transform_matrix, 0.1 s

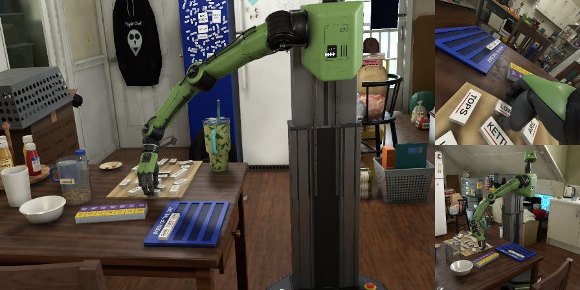R 32 -656 26, 0 3 -100, 97 -23 -1, 33, tips 15 23 124, 24 71 125, 6 71 125, -10 40 66. Base. Camera 1629 -319 653, -96 -5 -28, -3 100 -7
matrix: 0.225 0.974 -0.001 0.032 0.974 -0.225 0.025 -0.656 0.024 -0.007 -1.000 0.026; gripper: 0.033; thumb: 0.015 0.023 0.124; index: 0.024 0.071 0.125; middle: 0.006 0.071 0.125; ring: -0.010 0.040 0.066
base: 0.000 0.000 0.000

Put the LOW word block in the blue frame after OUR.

matrix: 0.226 0.974 -0.001 0.032 0.974 -0.226 0.023 -0.656 0.022 -0.006 -1.000 0.027; gripper: 0.027; thumb: 0.015 0.027 0.124; index: 0.024 0.067 0.125; middle: 0.006 0.067 0.125; ring: -0.010 0.041 0.066
